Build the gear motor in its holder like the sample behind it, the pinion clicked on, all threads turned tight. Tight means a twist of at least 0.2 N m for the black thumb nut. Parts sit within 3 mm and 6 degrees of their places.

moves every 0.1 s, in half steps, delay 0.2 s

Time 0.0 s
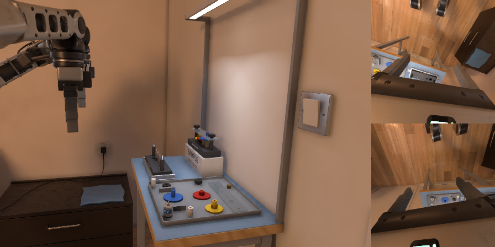C510 R437531402500600500459500591110e428489332 L416528474500600500459500591110e363486520

hold
B504500503
B515500510
B530500518
B543501526
L503502503 B552502533
B557502536
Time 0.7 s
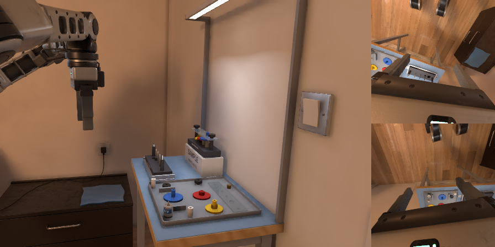C510 R446531410500600500456500590110e436489337 L422528480500600500456500590110e366486524

R501500502 B558502537
B555502534
B547501530
B536501523
B522501514
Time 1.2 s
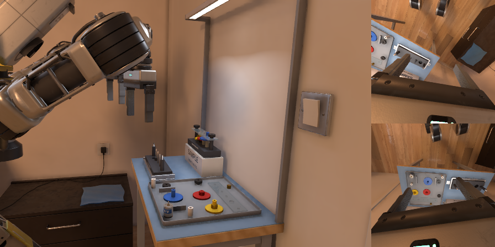C510 R472531439500600500444500583110e472489365 L439528506500600500444500583110e377486541

hold
L499498496
hold
hold
L501502502
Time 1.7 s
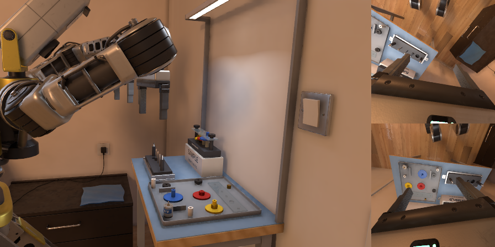C510 R478531447500600500441500581110e484489377 L443528512500600500441500581110e381486547

hold
hold
R501502498500502500500 L498500501
R504510491500508500500 L487500497
R509522479500516500460 L471500491
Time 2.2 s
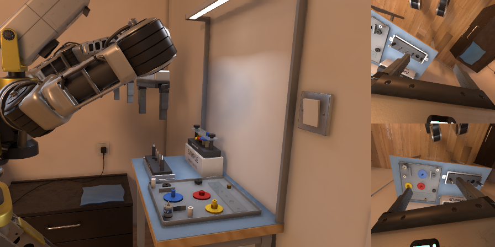C510 R478531447500600500442500581110e483489376 L443528512500600500441500581110e381486547

R517542461500530500460 L458500488
R525558444500544500460 L449500487
R527564437500550500460 L445500486
R526566435500550500467 L440500485
R526566435500550500500 L441500487e458496507
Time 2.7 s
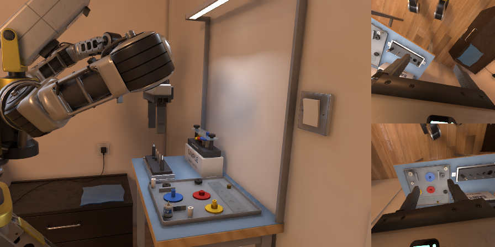C510 R482542437500600500466500594054e483495367 L433528510500600500441500581110e375486550

R529568437498550501500 L447500487
R527570437498550501500 L456500489
R526570441499546498500 L464500491
R522574449499540498500 L480498495
R518576458500532500500
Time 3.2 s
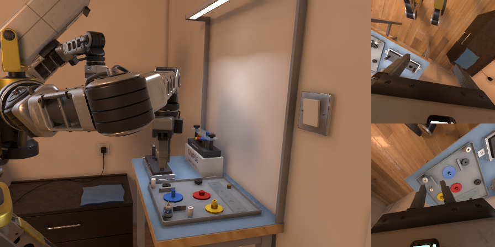C510 R490561420499600500513500599036e477511351 L418528506500600500441500581110e364486552

R512560474500520500500
R506540490
R501520498499502498500
hold
R500500500500500500500
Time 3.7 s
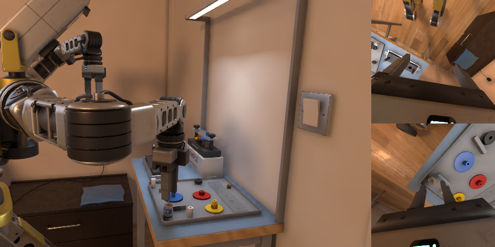C510 R493577412500600500533500594036e471520343 L417528506500600500441500581110e363486552

hold
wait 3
R498514501
R496528499
R498534499
R500532500
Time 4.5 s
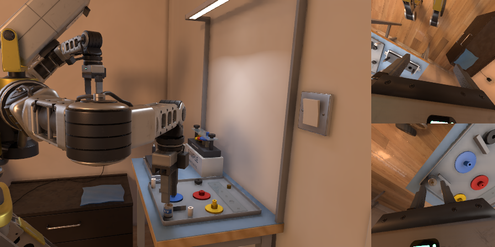C510 R493579412500600500533500594036e471520343 L417528506500600500441500581110e363486552

R500520500
hold
hold
R500500500500500500464
hold
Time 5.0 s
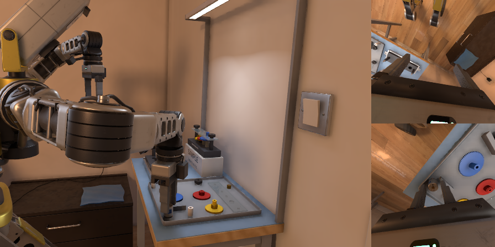C510 R493585412500600500533500594036e472521343 L417528506500600500441500581110e363486552

hold
hold
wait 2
R501482502
R501460502
R499432504
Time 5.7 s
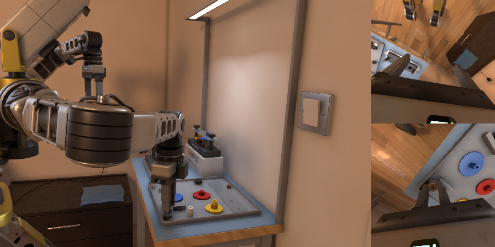C510 R493584412500600500533500594022e472521343 L417528506500600500441500581110e363486552

R497412513
R493414537500502500500
R487428561e540446551
R484454583498504501500
R482478596500506500500
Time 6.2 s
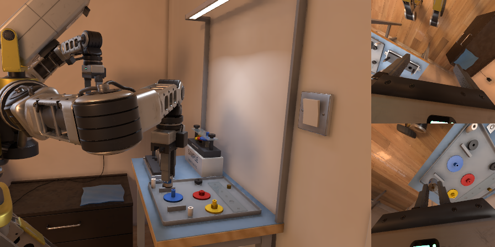C510 R492564418500600500534500594022e474517346 L417528506500600500441500581110e363486552

R479494603
R480498605502504501500
R480500605502506501500e529460602
R482500604502506499500
R481500602502506499500
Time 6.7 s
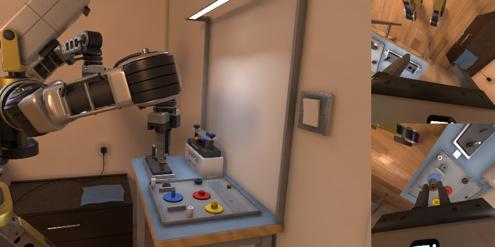C510 R487559444500600499538501592022e487502370 L417528506500600500441500581110e363486552

R479502603
R480502605502504499500
R482500604502506499500e492490605
R482500604502506499500e484492605
R482502604500504500500
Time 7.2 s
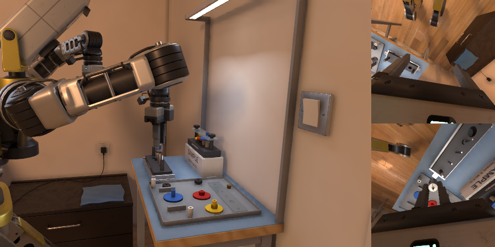C510 R481559473500600500543500590022e490496399 L417528506500600500441500581110e363486552

R482500604502504499500
R483502600502504499500
R485512591502504499500
R486528580502504499500
R492554556
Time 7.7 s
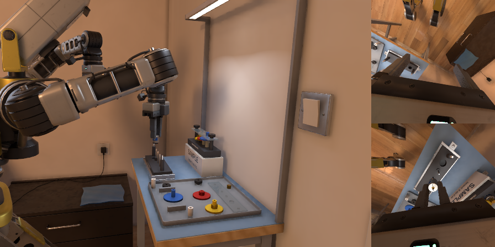C510 R476560501499600499547501588022e484497428 L417528506500600500441500581110e363486552

R497572530501502498500
R503566512
R503546503
R502524499500500500500
hold
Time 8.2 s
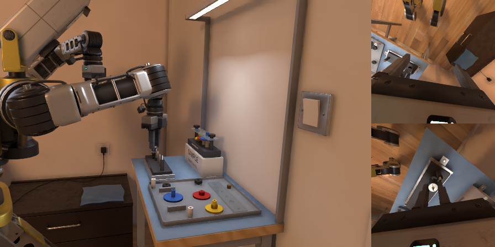C510 R474574512500600500549500587022e479506441 L417528506500600500441500581110e363486552

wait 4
R500500500
hold
hold
R502506499
R503514497
R503522497
R500526500
